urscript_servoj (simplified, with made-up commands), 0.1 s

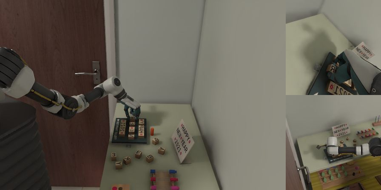R joints 37 -3 49 -38 -75 69, 586 -297 860, -8 -3 -100, 46 -89 -1, 12, tips 16 28 124, 15 65 125, 7 45 63, -10 43 56, -22 42 51. Torso joints 426. Base. Camera -385 -855 1583, 79 41 -46, 47 -88 2
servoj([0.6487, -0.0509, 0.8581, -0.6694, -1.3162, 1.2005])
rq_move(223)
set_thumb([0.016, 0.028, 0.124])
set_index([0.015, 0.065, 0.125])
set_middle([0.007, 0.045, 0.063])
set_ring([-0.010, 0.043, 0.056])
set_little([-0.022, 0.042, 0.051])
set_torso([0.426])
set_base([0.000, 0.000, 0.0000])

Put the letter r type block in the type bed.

servoj([0.6531, -0.0520, 0.8299, -0.6746, -1.2981, 1.2164])
rq_move(255)
set_thumb([0.017, 0.042, 0.120])
set_index([0.017, 0.053, 0.121])
set_base([0.000, 0.000, -0.0002])
